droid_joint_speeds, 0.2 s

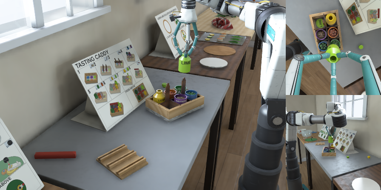R joints 86 70 -64 125 -80 109 -43, 346 -265 242, 0 -1 -100, 15 -99 1, 20, tips 0 -17 198, 14 8 198, -14 9 199. Torso joints 391. Base. Camera 321 1087 693, 14 -89 -44, -99 -16 0

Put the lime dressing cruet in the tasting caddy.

[0.55, -0.61, -0.78, 0.00, 0.01, -0.35, 0.47, 0.97, 0.000, 0.000, 0.000, 0.000, 0.000, 0.000, 0.000, 0.000, 0.000, -0.019, 0.000, 0.000, 0.00]
